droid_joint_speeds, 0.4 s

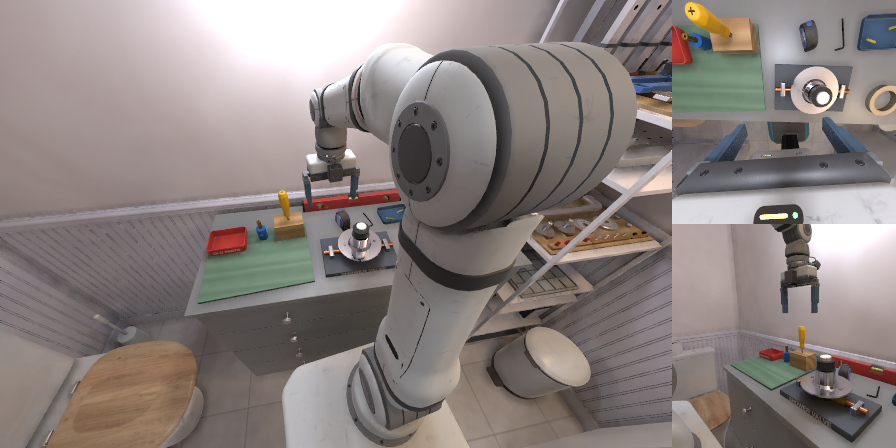R joints -1 2 108 0 70 1, 468 4 286, 0 0 -100, 0 -100 0, 109. Torso joints 510. Base. Camera 1 128 664, 68 -20 -70, -28 -96 0

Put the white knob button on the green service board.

[0.39, 0.10, 0.20, -0.01, -0.30, -0.17, 0.50, 0.000, -0.004, 0.000, 0.000]
